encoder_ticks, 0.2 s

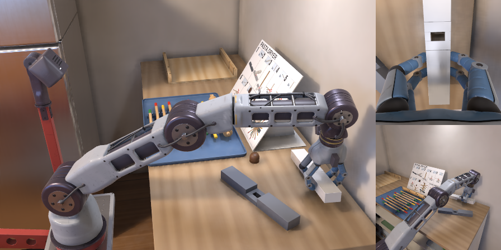R joints 14 53 35 10 93 -10, 1032 -131 47, 2 17 -99, 100 -6 1, 39, tips 18 -27 146, 18 28 146, -18 27 146, -18 -27 146. Torso joints 119. Camera 568 -958 722, 10 87 -48, 99 -13 -4
2203,2652,2445,2159,3108,1934,39,18,-27,146,18,28,146,-18,27,146,-18,-27,146,119

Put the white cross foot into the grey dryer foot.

2206,2659,2395,2165,3151,1939,24,18,-1,136,18,-8,131,-18,-10,130,-18,10,130,119
